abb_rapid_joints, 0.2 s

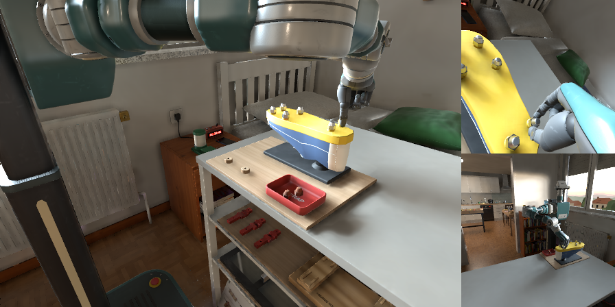R joints 94 73 -103 94 97 -45 -10, 568 -337 160, -1 0 -100, 89 46 -1, 4, tips 14 33 124, 15 60 126, 6 45 63, -10 41 57, -22 42 52. Torso joints 695. Base. Camera -50 -673 397, 54 71 -45, 79 -61 -4
MoveAbsJ [94.4,73.2,-103.3,93.5,96.9,-44.7,-9.9], vmax, fine, tool0;
g_MoveTo 4.1;
Set_thumb [13.9,33.3,124.0];
Set_index [15.4,60.4,125.7];
Set_middle [6.4,44.6,63.3];
Set_ring [-10.0,41.4,56.6];
Set_little [-21.7,41.6,51.6];
Set_torso [694.5];
Set_base [0.0,0.0,0.0];

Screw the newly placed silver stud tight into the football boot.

MoveAbsJ [97.2,74.0,-106.8,100.6,76.2,-45.0,24.0], vmax, fine, tool0;
g_MoveTo 0.0;
Set_thumb [17.1,49.2,119.1];
Set_index [18.3,42.8,119.5];
Set_middle [6.3,44.4,63.2];
Set_ring [-10.4,42.7,55.9];
Set_little [-21.4,41.6,51.4];
Set_torso [696.0];
Set_base [-0.1,-0.1,0.0];
